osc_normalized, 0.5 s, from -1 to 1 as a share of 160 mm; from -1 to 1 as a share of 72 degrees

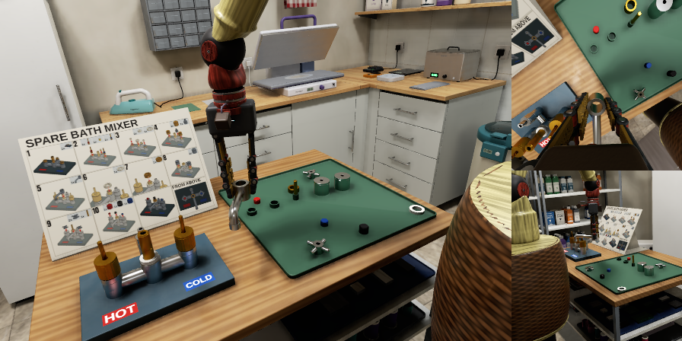R 538 244 161, -3 -1 -100, -59 -80 3, 33. Base. Camera -20 533 486, 78 -46 -42, -54 -84 -7

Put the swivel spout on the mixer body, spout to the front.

[0.021, 0.706, 0.168, 0.010, 0.010, 0.240, 0.68, 0.000, 0.000, 0.000]
